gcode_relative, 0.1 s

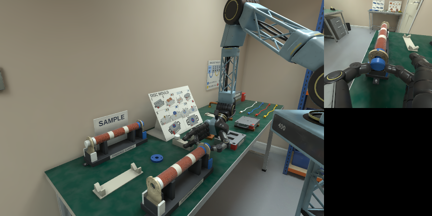R 378 -209 96, 49 77 -41, 84 -54 0, 32, tips 0 -29 158, 30 94 177, 0 26 161, -30 104 173. Base. Camera 542 486 482, 4 -96 -28, -100 -4 0

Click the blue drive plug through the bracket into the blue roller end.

G91 G1 X2.8 Y3.7 Z-0.1 A0.0 B0.0 C0.0 S16.7
